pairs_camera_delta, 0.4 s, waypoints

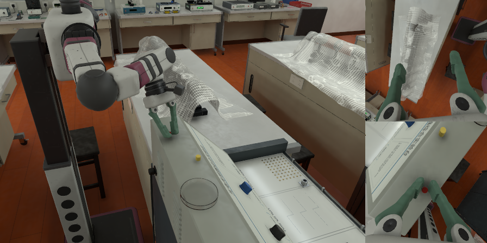R -37 31 831, 30 94 16, -75 34 -57, 12. L -275 -577 1226, 36 78 50, -60 61 -52, 100. Camera 478, 1 -86 -52

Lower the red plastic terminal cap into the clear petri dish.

R: position x=+5 y=-10 z=-26 rotation rx=-0.4 ry=+8.8 rz=+5.3 grip=-2 | L: position x=+0 y=+0 z=+0
